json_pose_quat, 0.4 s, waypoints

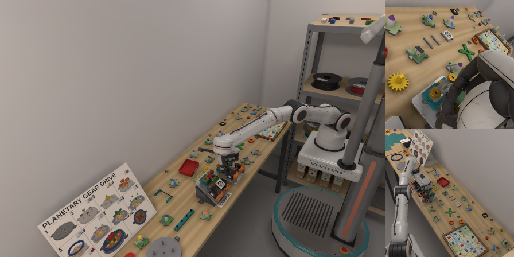R 482 529 68, -1 0 -100, 35 -94 0, 0, tips 31 57 151, 28 74 156, 9 64 89, -14 61 80, -31 60 72. Base. Camera -61 1421 1004, 54 -65 -54, -80 -60 -8
{"arm": {"position": [0.482, 0.529, 0.068], "rotation": [0.000, -0.985, -0.175, 0.003], "gripper": 0.000, "thumb": [0.031, 0.057, 0.151], "index": [0.028, 0.074, 0.156], "middle": [0.009, 0.064, 0.089], "ring": [-0.014, 0.061, 0.080], "little": [-0.031, 0.060, 0.072]}, "base": [0.000, 0.000, 0.000]}

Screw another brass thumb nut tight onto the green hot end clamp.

{"arm": {"rotation": [0.001, -0.985, -0.174, 0.002], "thumb": [0.027, 0.074, 0.145], "index": [0.031, 0.054, 0.144], "ring": [-0.014, 0.062, 0.079], "little": [-0.030, 0.059, 0.072]}, "base": [0.000, 0.000, 0.001]}
